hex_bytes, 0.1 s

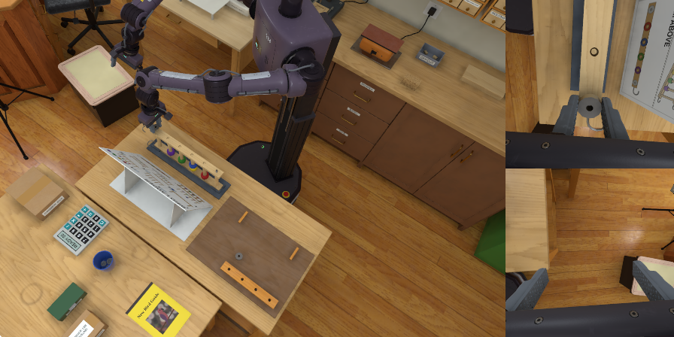R -439 1214 1085, -33 94 -10, -83 -23 51, 110. L -294 1292 865, 0 100 0, -58 0 -82, 29. Base. Camera 2326, 8 88 47, 100 -9 0

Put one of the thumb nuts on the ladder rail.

8008008008008008000007FF7FF81A800800800FEE800800800
